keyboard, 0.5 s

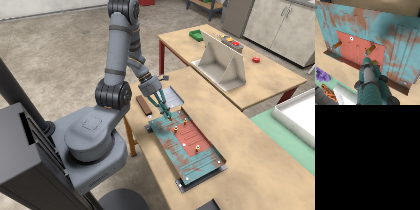R 47 652 581, 50 77 -40, -79 60 16, 11. Base. Camera 802, 0 71 71, 100 1 0

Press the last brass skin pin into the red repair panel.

> d41 r14 s56 k11 q11 j9 x11
